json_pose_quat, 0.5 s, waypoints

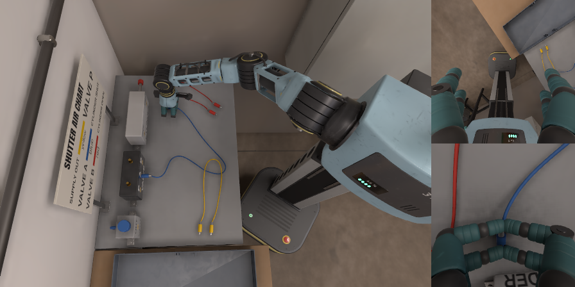R 73 -683 864, -2 3 -100, 88 48 0, 0, tips 19 -4 108, 19 6 108, -19 5 104, -19 -5 104. L 411 -13 1366, 0 0 -100, 0 -100 0, 112, tips 19 66 131, 19 -66 131, -19 -66 131, -19 66 131. Base. Camera 444 -291 1847, -33 -15 -93, -56 83 6
{"right": {"position": [0.073, -0.683, 0.864], "rotation": [0.015, -0.512, -0.859, -0.007], "gripper": 0.000, "thumb": [0.019, -0.004, 0.108], "index": [0.019, 0.006, 0.108], "middle": [-0.019, 0.005, 0.104], "ring": [-0.019, -0.005, 0.104]}, "left": {"position": [0.411, -0.013, 1.366], "rotation": [0.001, -1.000, 0.000, 0.001], "gripper": 0.112, "thumb": [0.019, 0.066, 0.131], "index": [0.019, -0.066, 0.131], "middle": [-0.019, -0.066, 0.131], "ring": [-0.019, 0.066, 0.131]}, "base": [0.000, 0.000, 0.000]}

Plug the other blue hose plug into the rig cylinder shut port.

{"right": {"position": [0.071, -0.679, 0.865], "rotation": [0.013, -0.511, -0.860, -0.010], "gripper": 0.027, "thumb": [0.019, -0.023, 0.109], "index": [0.019, 0.022, 0.109], "middle": [-0.019, 0.020, 0.110], "ring": [-0.019, -0.020, 0.110]}}
